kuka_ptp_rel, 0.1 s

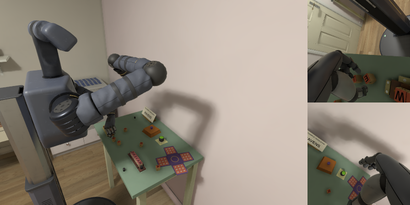R joints 111 11 -88 112 -105 95 -79, 437 56 417, 0 0 -100, 100 0 0, 96, tips 15 -12 123, 21 106 124, 4 106 125, -13 107 122, -28 104 102. L joints 24 61 -59 112 94 -60 -110, 322 190 56, 24 -22 -95, 69 72 0, 19, tips 15 -23 124, 15 -70 126, 6 -44 74, -10 -40 66, -21 -40 59. Torso joints 797. Base. Camera 42 -777 795, 49 75 -44, 84 -54 2

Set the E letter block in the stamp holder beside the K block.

L: PTP_REL {A1 -0.40, A2 0.29, A3 0.14, A4 0.50, A5 -0.30, A6 0.94, A7 0.35}
L: GRIP(18.9)
